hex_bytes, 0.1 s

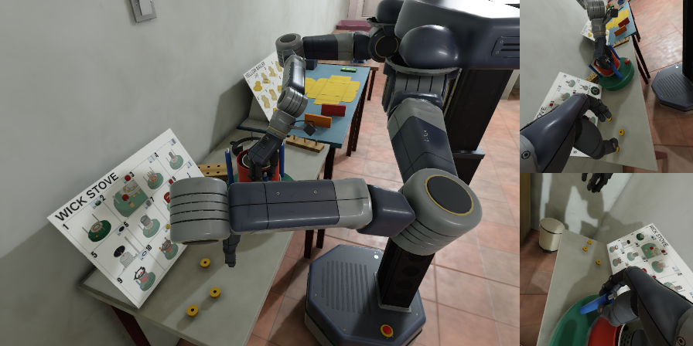R -7 529 678, -1 100 -4, -79 -3 -61, 12, tips 15 33 124, 24 59 125, 6 59 125, -10 43 56, -22 42 51. L -71 436 356, 0 100 0, 6 0 -100, 39, tips 15 -20 124, 23 -73 126, 6 -74 126, -10 -40 65, -21 -39 60. Base. Camera 700, -3 59 80, 100 4 0

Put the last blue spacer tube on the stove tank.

800800800800800800FFF7F37A781A80383380D80183180C80080080080080080081577480E800800800B1C8007F3800800800800800800800800800800800800800800800800
